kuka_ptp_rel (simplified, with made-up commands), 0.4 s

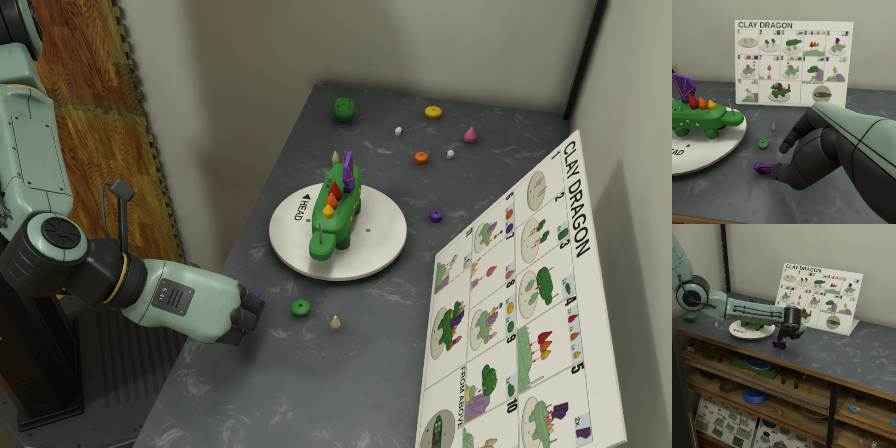R joints 86 16 62 50 -73 -44, 300 -457 69, 39 39 -83, 71 -70 0, 9, tips 20 36 149, 21 76 150, 8 52 90, -13 48 79. Torso joints 824. Base. Camera 251 -992 715, 24 68 -69, 94 -34 -1

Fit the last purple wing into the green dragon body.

PTP_REL {A1 0.20, A2 1.28, A3 -4.14, A4 0.83, A5 1.12, A6 -1.98}
GRIP(9.4)
